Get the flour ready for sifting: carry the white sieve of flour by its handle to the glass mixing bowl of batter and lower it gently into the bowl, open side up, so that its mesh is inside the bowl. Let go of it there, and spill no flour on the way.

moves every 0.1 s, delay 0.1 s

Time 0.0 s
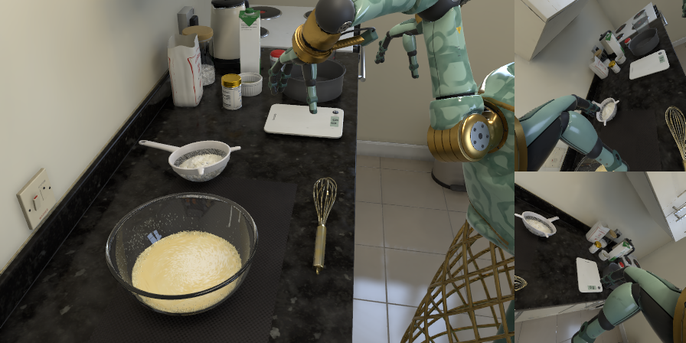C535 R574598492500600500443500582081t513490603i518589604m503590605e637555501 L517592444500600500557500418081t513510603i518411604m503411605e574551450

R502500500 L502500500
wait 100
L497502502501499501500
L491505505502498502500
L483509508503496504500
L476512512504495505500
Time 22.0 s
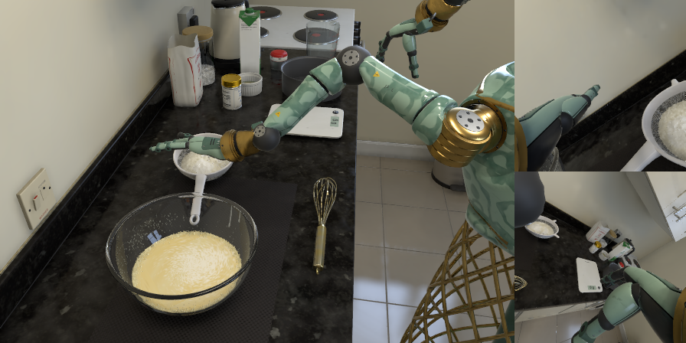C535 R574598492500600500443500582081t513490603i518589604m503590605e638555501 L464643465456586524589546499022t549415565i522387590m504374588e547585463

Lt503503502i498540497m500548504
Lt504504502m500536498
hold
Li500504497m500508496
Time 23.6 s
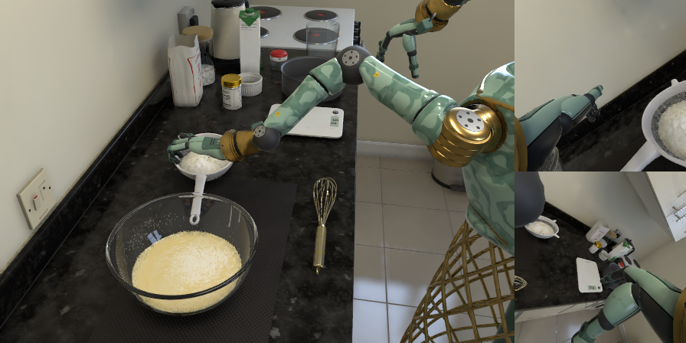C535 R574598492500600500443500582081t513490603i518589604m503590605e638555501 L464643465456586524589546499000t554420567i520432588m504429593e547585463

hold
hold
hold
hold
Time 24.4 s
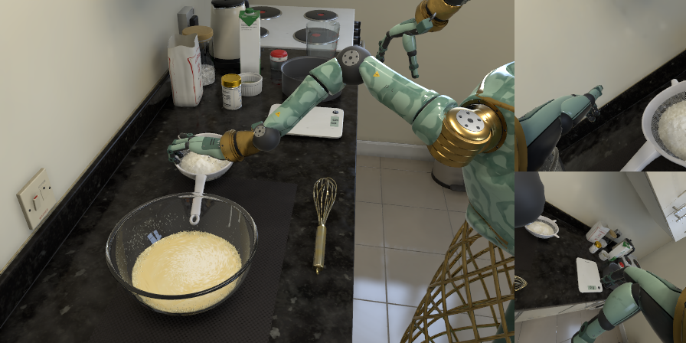C535 R574598492500600500443500582081t513490603i518589604m503590605e638555501 L464643465456586524589546499000t554420567i520432588m504429593e547585463

hold
hold
hold
hold
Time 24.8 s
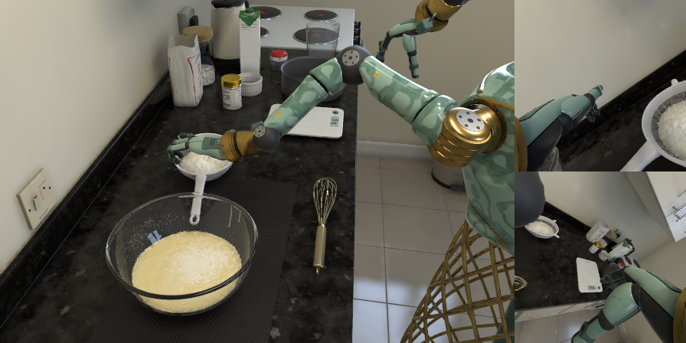C535 R574598492500600500443500582081t513490603i518589604m503590605e638555501 L464643465456586524589546499000t554420567i520432588m504429593e547585463

hold
hold
hold
hold
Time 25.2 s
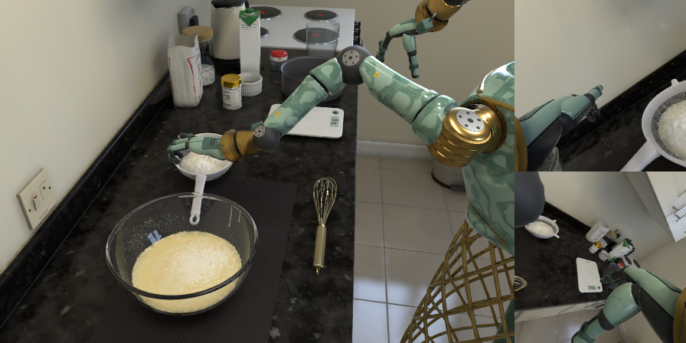C535 R574598492500600500443500582081t513490603i518589604m503590605e638555501 L464643465456586524589546499000t554420567i520432588m504429593e547585463

hold
hold
hold
hold
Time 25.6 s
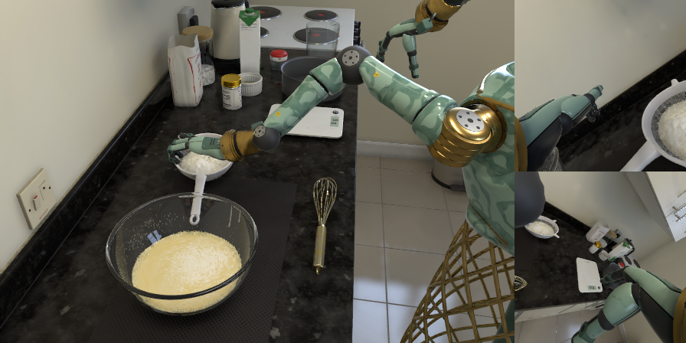C535 R574598492500600500443500582081t513490603i518589604m503590605e638555501 L464643465456586524589546499000t554420567i520432588m504429593e547585463

hold
hold
hold
hold
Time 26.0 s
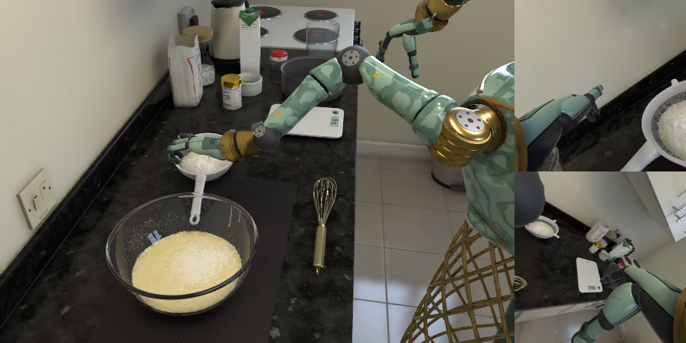C535 R574598492500600500443500582081t513490603i518589604m503590605e638555501 L464643465456586524589546499000t554420567i520432588m504429593e547585463

hold
hold
hold
hold
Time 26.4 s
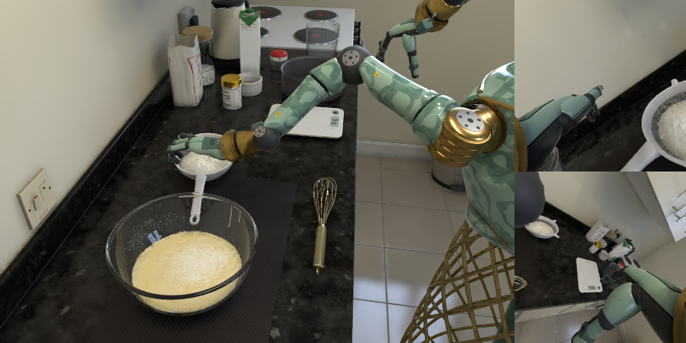C535 R574598492500600500443500582081t513490603i518589604m503590605e638555501 L464643465456586524589546499000t554420567i520432588m504429593e547585463

hold
hold
hold
hold
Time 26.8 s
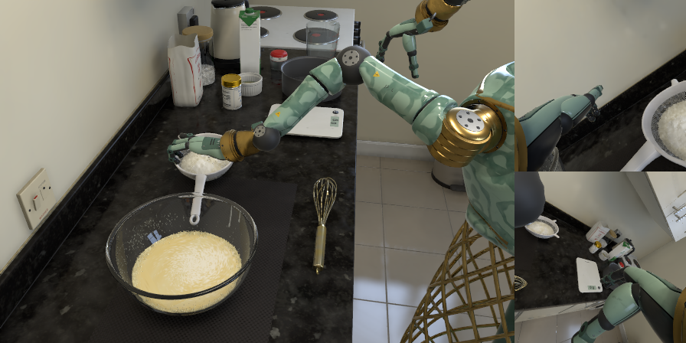C535 R574598492500600500443500582081t513490603i518589604m503590605e638555501 L464643465456586524589546499000t554420567i520432588m504429593e547585463

hold
hold
hold
hold
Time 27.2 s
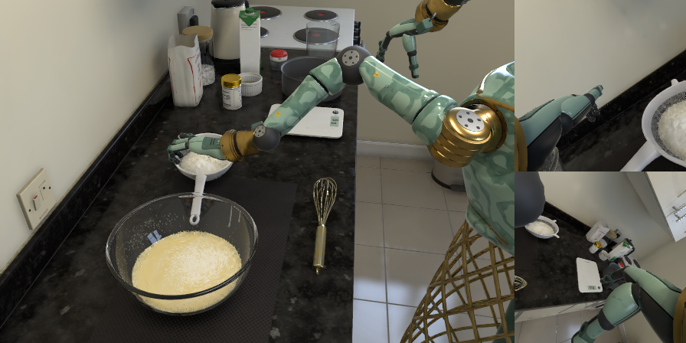C535 R574598492500600500443500582081t513490603i518589604m503590605e638555501 L464643465456586524589546499000t554420567i520432588m504429593e547585463

hold
hold
hold
hold
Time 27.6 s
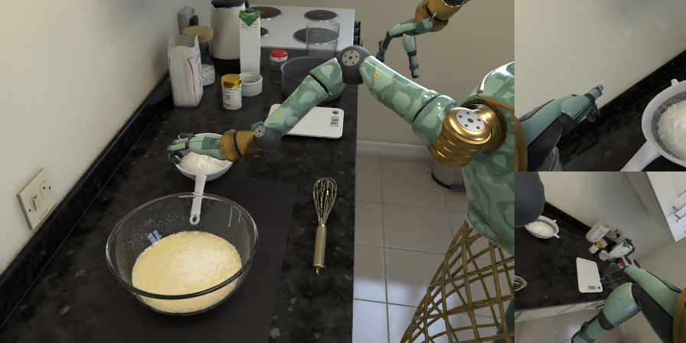C535 R574598492500600500443500582081t513490603i518589604m503590605e638555501 L464643465456586524589546499000t554420567i520432588m504429593e547585463

hold
hold
hold
hold
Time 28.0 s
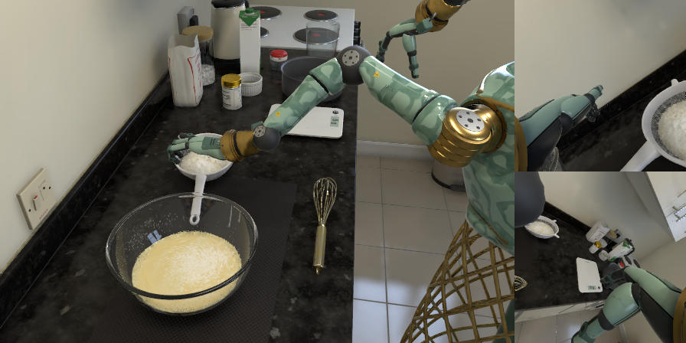C535 R574598492500600500443500582081t513490603i518589604m503590605e638555501 L464643465456586524589546499000t554420567i520432588m504429593e547585463

hold
hold
hold
hold
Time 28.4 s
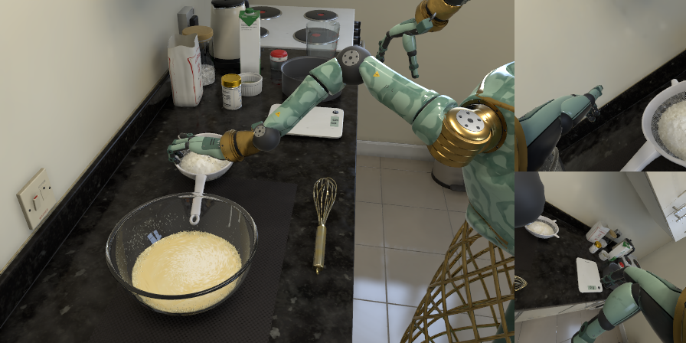C535 R574598492500600500443500582081t513490603i518589604m503590605e638555501 L464643465456586524589546499000t554420567i520432588m504429593e547585463

hold
hold
hold
L502502500502500500500
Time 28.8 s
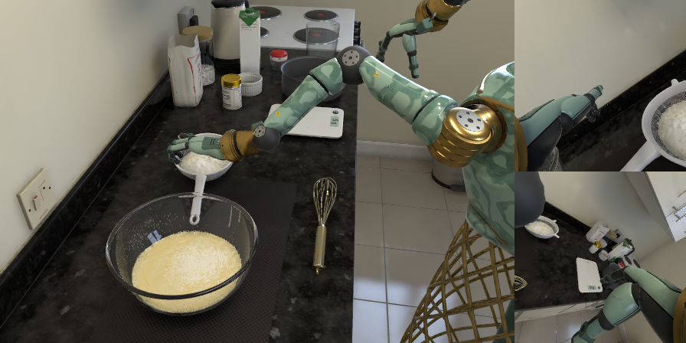C535 R574598492500600500443500582081t513490603i518589604m503590605e638555501 L464643465456586524589546499000t554420567i520432588m504429593e547585463

L503505500505500500500
L503510500508500500500
L503514500510499499500
L503517501512499498500
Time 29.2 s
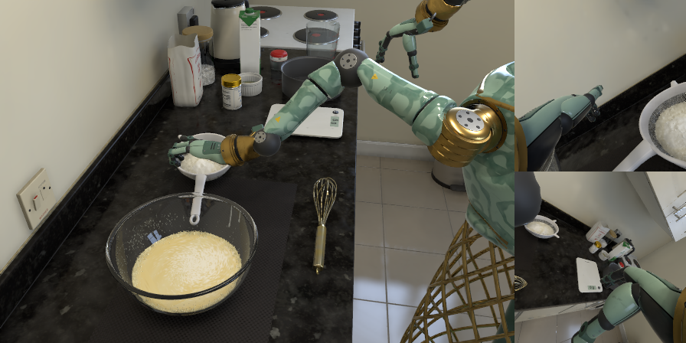C535 R574598492500600500443500582081t513490603i518589604m503590605e638555501 L464646465456584531589545503000t554420567i520432588m504429593e545588462

L503519502514499499500
L503520501514499499500
L503521501513499499500
L503523500510500499500
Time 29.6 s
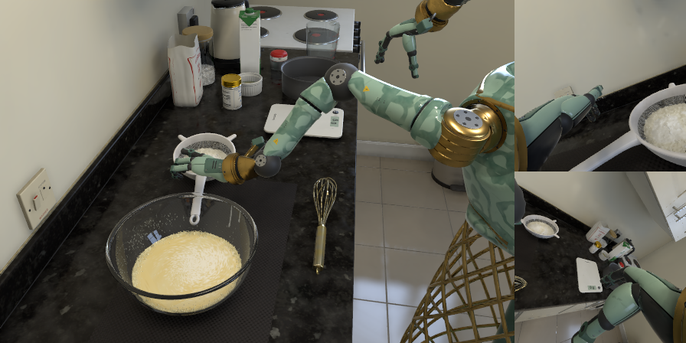C535 R574598492500600500443500582081t513490603i518589604m503590605e638555501 L464655467457577547590542514000t554420567i520432588m504429593e541595458

Re496502500 L503525500506500499500e495527495
L503523499
L503520500501500500500
L502516500
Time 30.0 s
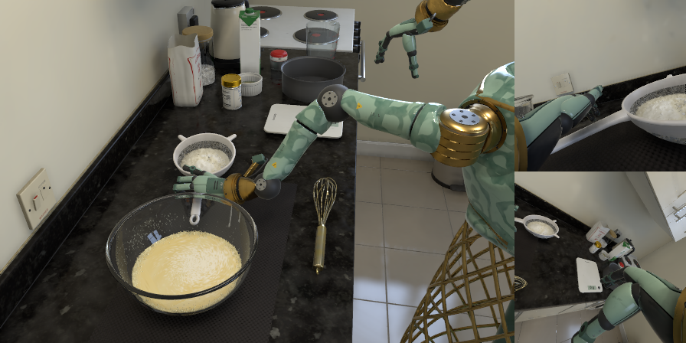C535 R574598492500600500443500582081t513490603i518589604m503590605e638555501 L465665467458574553590539517000t554420567i520432588m504429593e539605457

L502513499
L502507499
hold
hold
